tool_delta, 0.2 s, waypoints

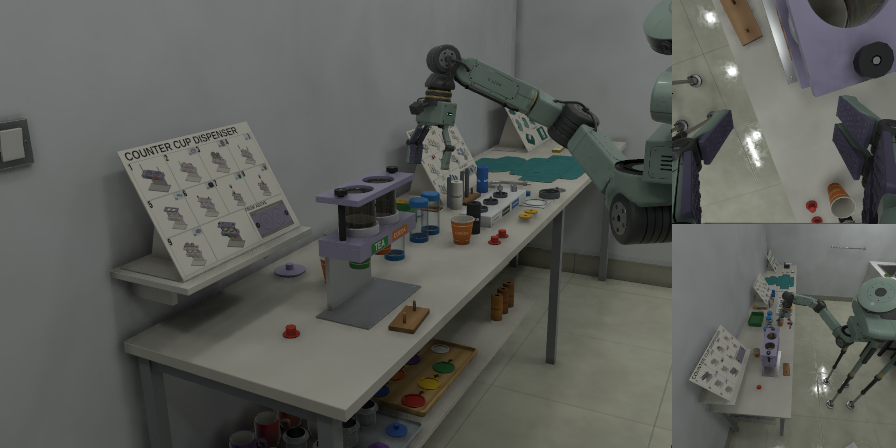R 213 350 1623, -15 98 -11, -64 -1 77, 90. Base. Camera 682, -1 29 96, 100 4 0

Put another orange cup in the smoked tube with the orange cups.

R455481522501499500500 B500500500
